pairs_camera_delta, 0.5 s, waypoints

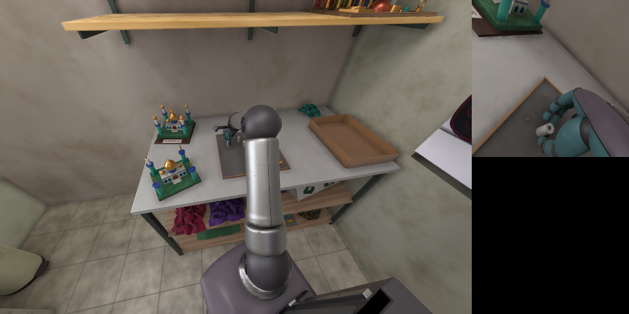R -47 -94 952, 1 71 70, -35 -66 67, 26, tips 15 26 124, 24 67 126, 7 67 125, -10 40 66, -22 39 60. Base. Camera 1466, 0 -71 -71

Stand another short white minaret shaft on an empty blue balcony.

position x=-1 y=+1 z=+1 rotation rx=+0.1 ry=-0.7 rz=+0.0 grip=-11 thumb thumb_x=+0 thumb_y=+5 thumb_z=+0 index index_x=+0 index_y=-6 index_z=+0 middle middle_x=+0 middle_y=-5 middle_z=+0 ring ring_x=+0 ring_y=+0 ring_z=-1 little little_x=+0 little_y=+0 little_z=+0 | base forward=+0 left=+1 turn_left=+0.0
